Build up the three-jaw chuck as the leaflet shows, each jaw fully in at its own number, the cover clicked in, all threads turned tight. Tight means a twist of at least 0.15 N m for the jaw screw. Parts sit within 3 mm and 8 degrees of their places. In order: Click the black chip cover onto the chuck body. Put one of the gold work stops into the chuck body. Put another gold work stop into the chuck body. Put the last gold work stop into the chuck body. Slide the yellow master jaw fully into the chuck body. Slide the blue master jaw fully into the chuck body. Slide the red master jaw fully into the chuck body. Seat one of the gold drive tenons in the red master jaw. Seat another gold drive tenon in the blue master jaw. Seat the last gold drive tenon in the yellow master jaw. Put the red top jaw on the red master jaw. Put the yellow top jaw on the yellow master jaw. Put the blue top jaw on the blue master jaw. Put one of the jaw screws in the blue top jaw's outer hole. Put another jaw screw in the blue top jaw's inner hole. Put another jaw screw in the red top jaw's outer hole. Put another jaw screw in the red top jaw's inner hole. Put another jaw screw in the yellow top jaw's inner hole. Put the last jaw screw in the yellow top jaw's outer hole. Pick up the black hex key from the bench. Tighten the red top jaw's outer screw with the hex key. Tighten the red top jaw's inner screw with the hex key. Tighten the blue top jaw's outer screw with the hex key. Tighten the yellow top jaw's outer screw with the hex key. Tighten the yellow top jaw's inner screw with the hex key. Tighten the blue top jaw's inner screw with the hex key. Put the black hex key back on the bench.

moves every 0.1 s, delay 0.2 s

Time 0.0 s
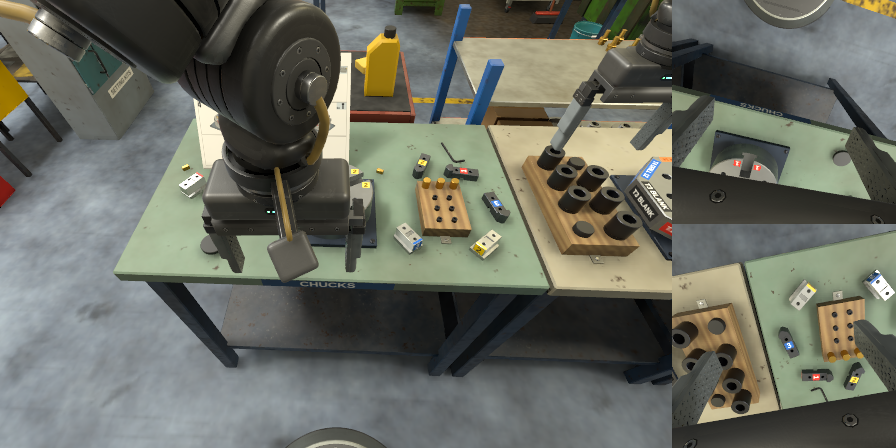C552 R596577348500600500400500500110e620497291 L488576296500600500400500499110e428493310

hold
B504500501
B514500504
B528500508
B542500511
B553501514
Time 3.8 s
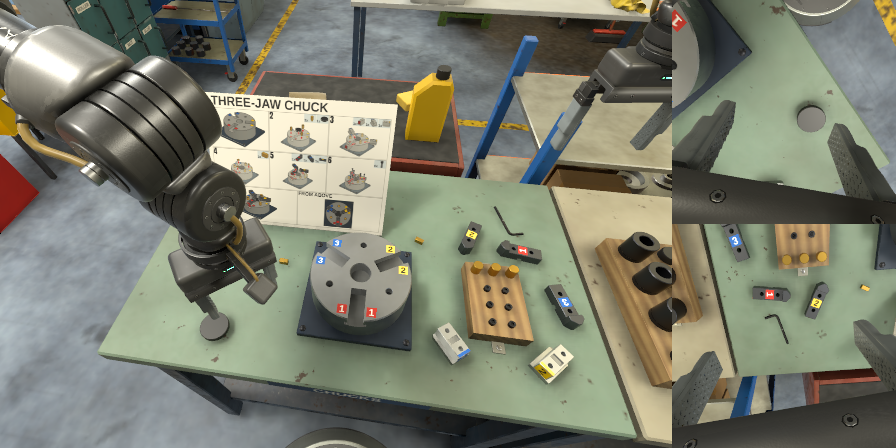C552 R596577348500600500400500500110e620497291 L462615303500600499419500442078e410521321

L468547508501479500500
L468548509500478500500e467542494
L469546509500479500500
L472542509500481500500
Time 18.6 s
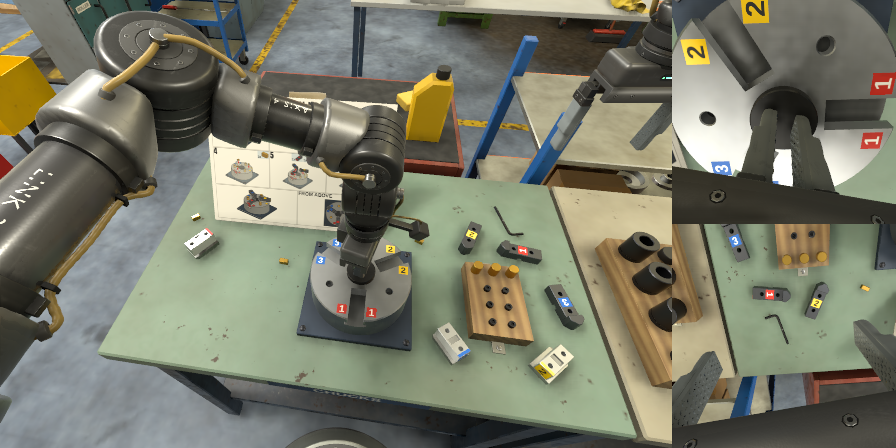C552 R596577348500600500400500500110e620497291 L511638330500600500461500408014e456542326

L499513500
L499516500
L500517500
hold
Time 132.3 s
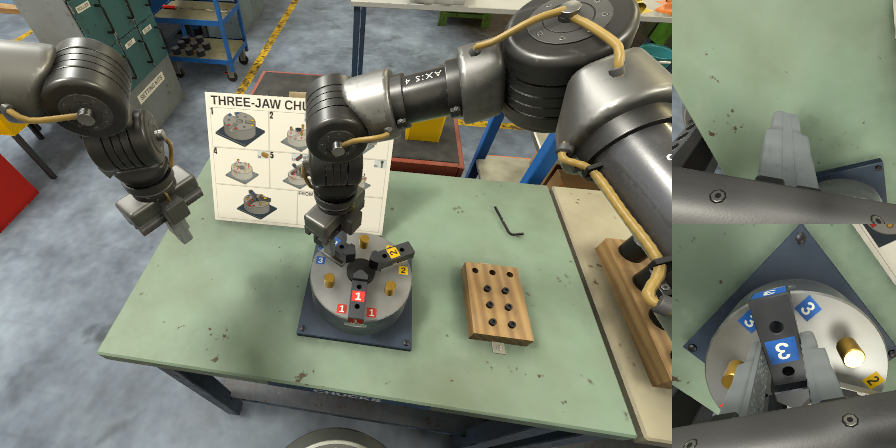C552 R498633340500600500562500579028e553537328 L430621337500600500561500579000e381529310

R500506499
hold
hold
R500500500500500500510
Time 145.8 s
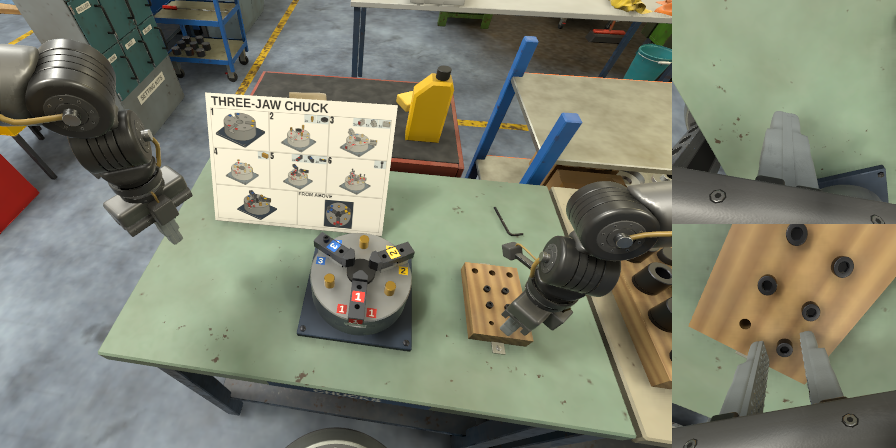C552 R583653309500600500580500560028e634551299 L425622337500600500561500579000e377530308

hold
hold
hold
hold
hold
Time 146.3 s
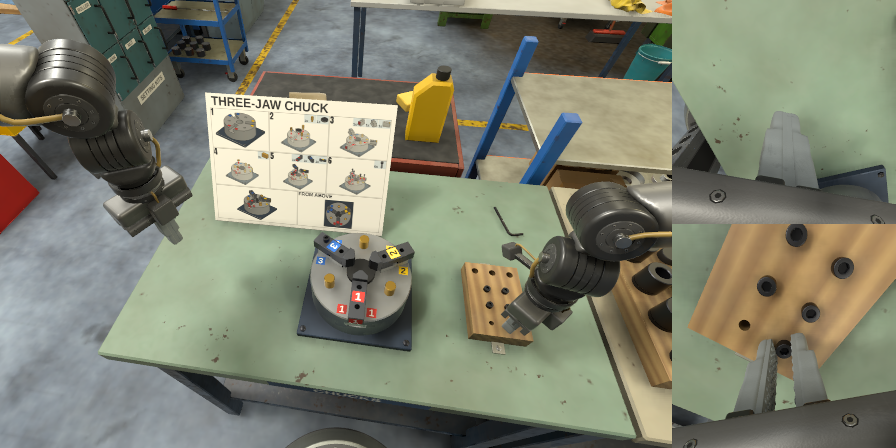C552 R583654309500600500580500560012e634552299 L425622337500600500561500579000e377530308

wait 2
R500494500
R500487500
R499477500
R497470500
R487464504500498500500
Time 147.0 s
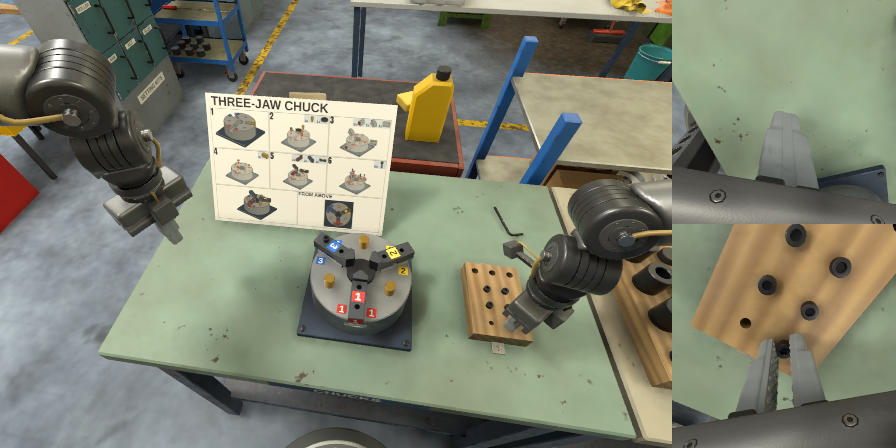C552 R583650309500600500580500560012e634549299 L425622336500600500561500579000e377530307

R476460509e480468517
R468458512500497499500
R464458513499497499500
R460461514499496500500
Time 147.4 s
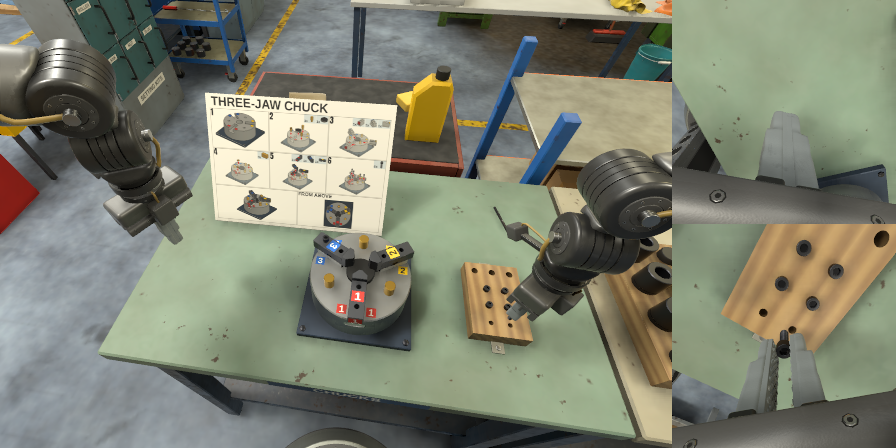C552 R578639311499600501579500561012e631541301 L425622337500600500561500579000e377530308

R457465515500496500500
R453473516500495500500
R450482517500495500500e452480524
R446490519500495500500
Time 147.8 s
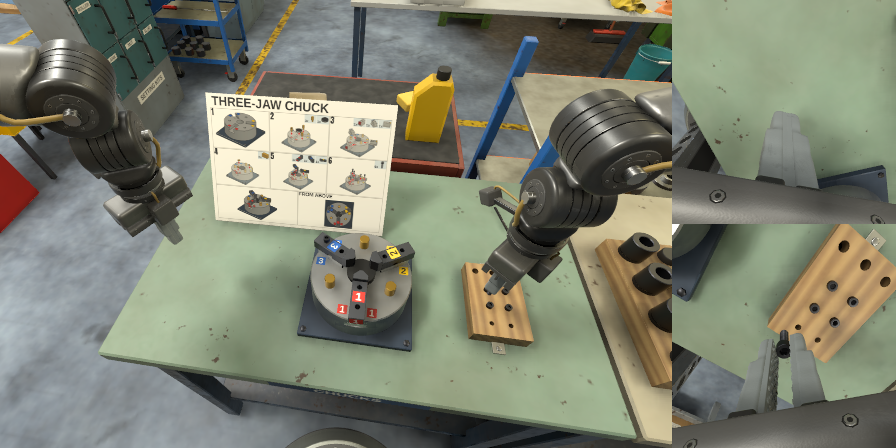C552 R562622317500600500576499565012e614526312 L425622337500600500561500579000e377530308

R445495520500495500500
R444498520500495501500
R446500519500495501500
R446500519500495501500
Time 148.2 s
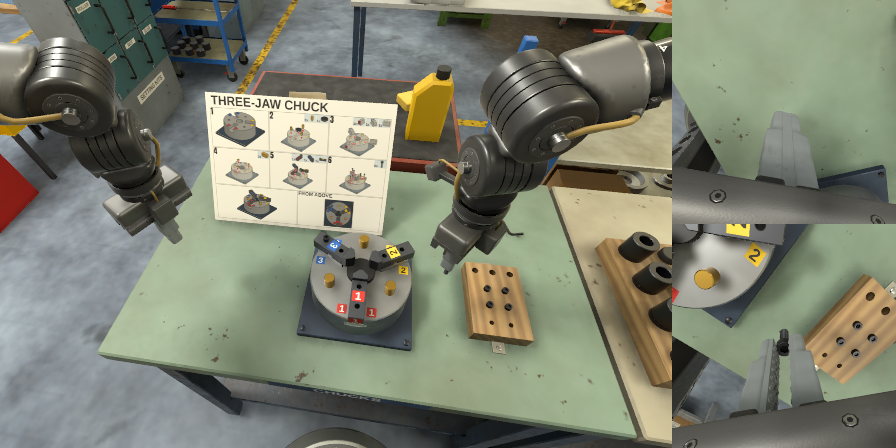C552 R544618323501600500572499570010e598523319 L425621337500600500561500579000e377529307

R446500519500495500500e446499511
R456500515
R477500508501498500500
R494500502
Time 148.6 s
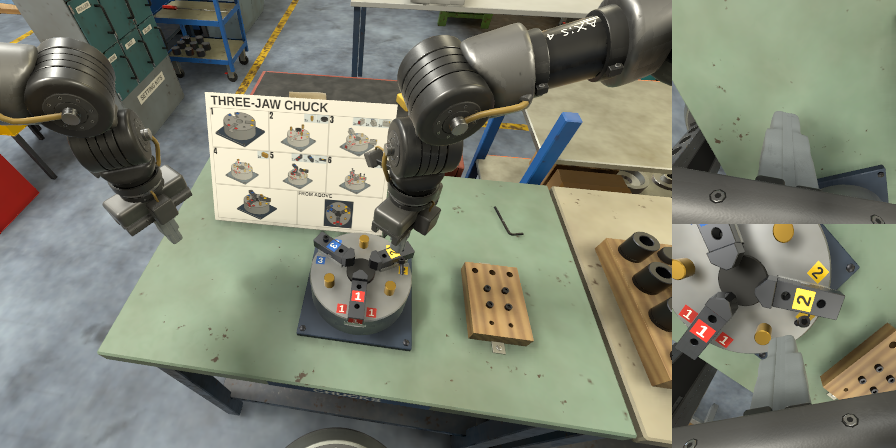C552 R520618331500600499566500575000e573523326 L425621337500600500562500579000e377529307

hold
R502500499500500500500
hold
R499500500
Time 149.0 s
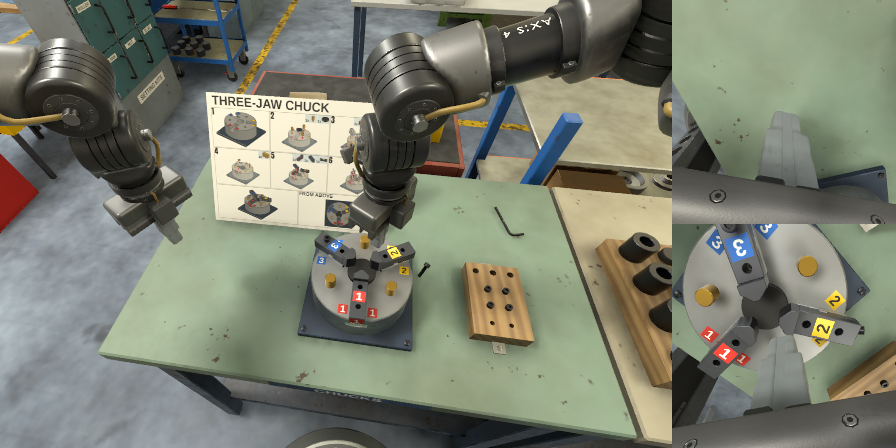C552 R517618332500600500566500575000e572523326 L425622337500600500561500579000e377530308

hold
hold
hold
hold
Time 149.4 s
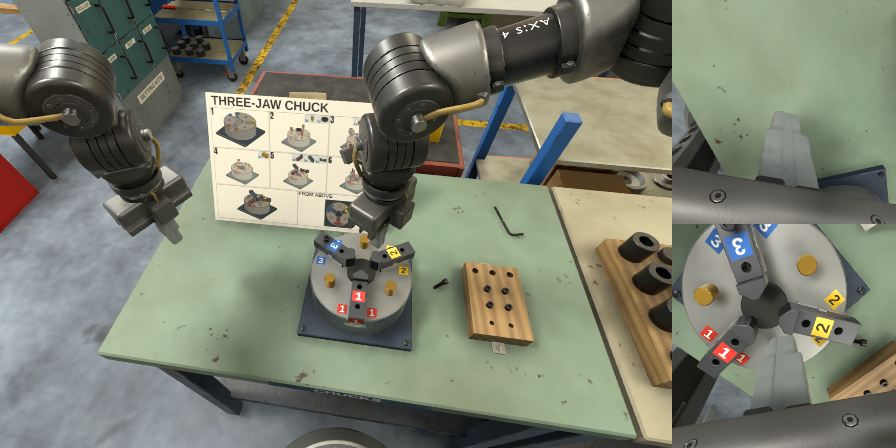C552 R517618332501600500566500575000e572523326 L425622337500600500561500579000e378530307

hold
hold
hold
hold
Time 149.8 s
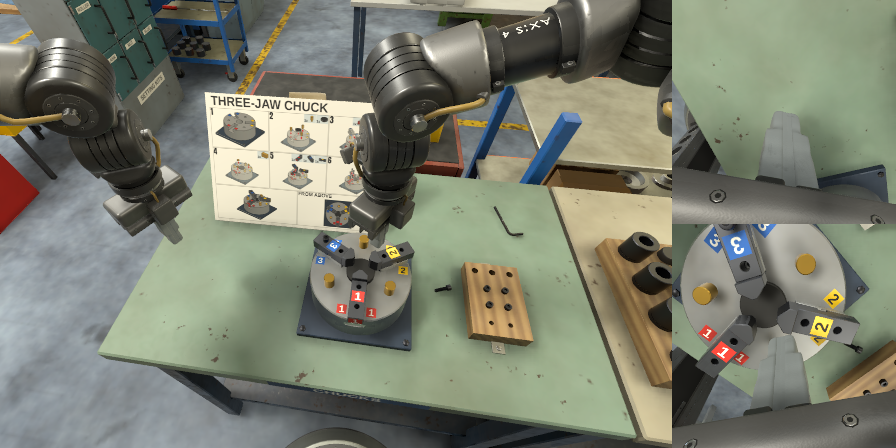C552 R517618332501600500566500575000e571523326 L425622337500600500561500579000e377530308

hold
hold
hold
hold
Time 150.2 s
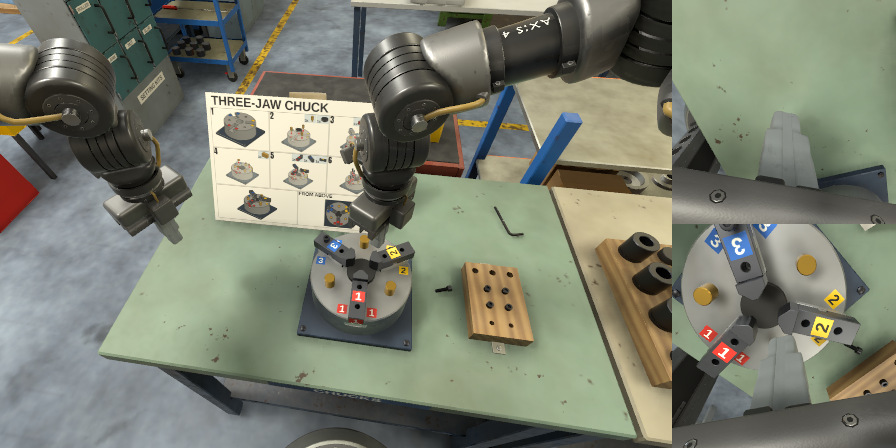C552 R517618332501600500566500575000e572523326 L425622337500600500561500579000e377530307

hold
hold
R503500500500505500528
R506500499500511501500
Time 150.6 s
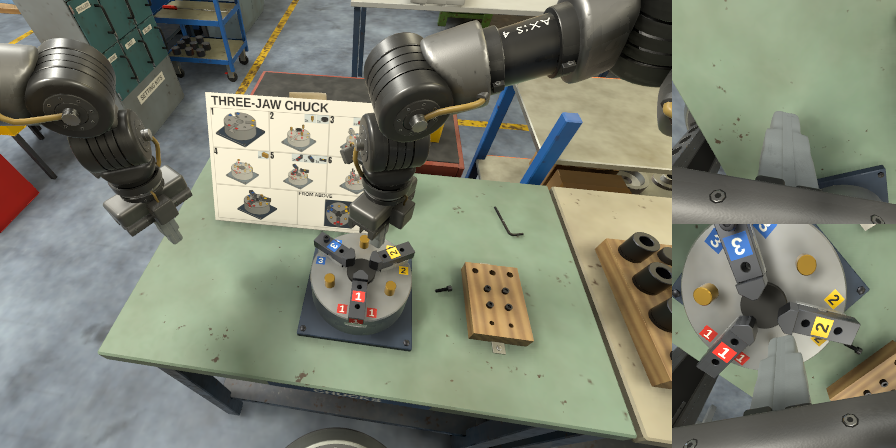C552 R517618332501600500566500575000e572523326 L425622337500600500561500579000e377530307

R510500499501518501500
R514500499501524501500
R518500499501531501500
R521500499501536501500
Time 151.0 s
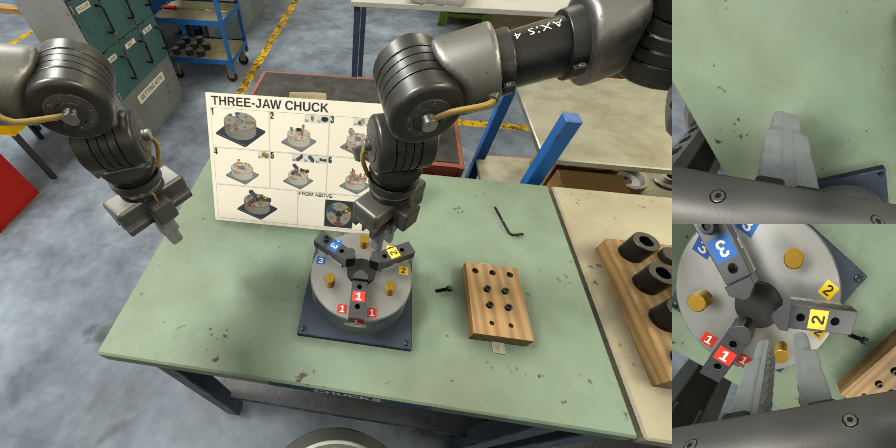C552 R520618332500600500580500560028e576524326 L425622337500600500561500579000e377530307

R522500499502539500500
R522500499502540500500e519499496
R522500499502541500500e516488493
R523500499501540500500e516489493
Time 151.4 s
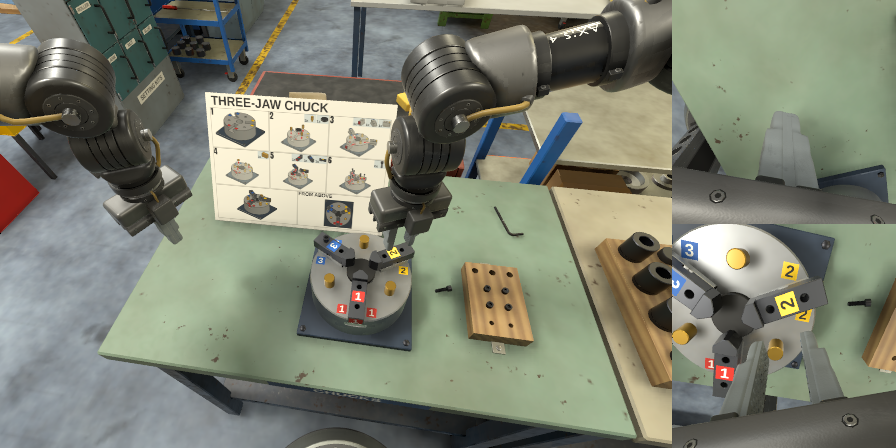C552 R528618332500600503599500514028e584526325 L425622337500600500561500579000e377530307

R524500499501541500500e516496494
R524502499501541499500e517502496
R525509499502542499500e515507497
R525517498502543499500
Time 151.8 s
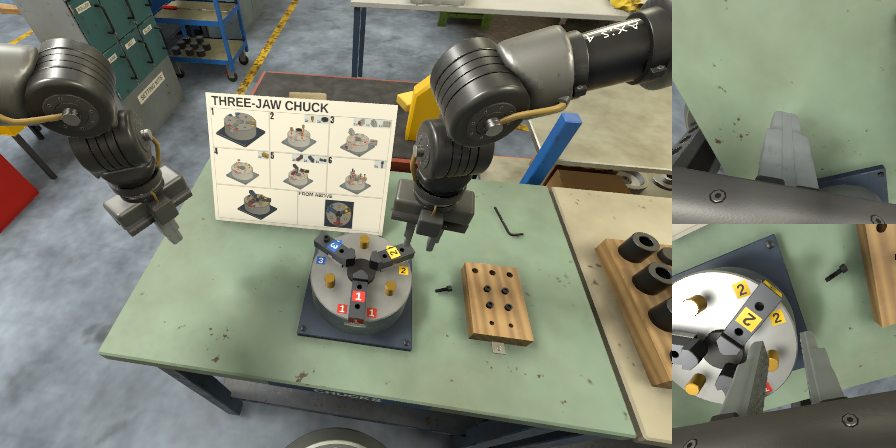C552 R537618332502600504592500461028e591524323 L425622337500600500561500579000e377530308

R522527498501540499500
R520537498501536499500
R519545499501532499500
R518548499501531499500
